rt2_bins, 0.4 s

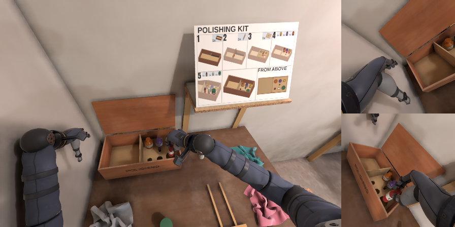R 496 -79 228, 19 12 -97, 81 54 22, 10, tips 16 33 124, 24 57 125, 6 58 125, -10 43 56, -22 42 51. L 529 306 278, 0 0 -100, -100 0 0, 96, tips 15 12 123, 21 -106 124, 4 -106 125, -13 -107 122, -28 -104 102. Base. Head -10 44. Camera 131 -14 809, 71 -12 -70, -17 -99 0

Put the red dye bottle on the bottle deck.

0 134 152 127 127 133 162 255 128 128 128 128 128 128 128 128 128 128 128 128 128 128 128 128 128 128 128 128 128 0 128 128 128 128 128 128 128 128 128 128 128 128 128 128 128 128 128 128 128 128
